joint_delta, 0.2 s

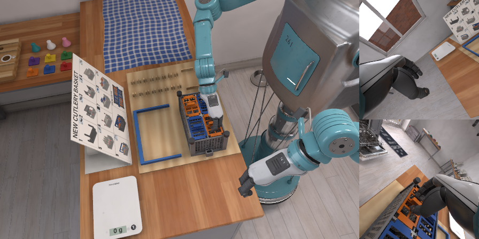R joints 73 21 -94 89 82 -42 -19, 424 36 126, 4 2 -100, 10 99 2, 24, tips 15 25 124, 20 65 125, 4 65 125. L joints 87 73 -64 105 76 -80 30, 480 390 393, 0 0 -100, -100 1 0, 40, tips 15 -19 124, 21 -74 125, 4 -74 125. Torso joints 496. Base. Camera 706 564 1027, -15 -54 -83, -94 34 -5

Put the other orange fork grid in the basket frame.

R514505508516504486512502t500499500i500500500m500500500 L500500500500500500500499t500500500i500500500m500500500
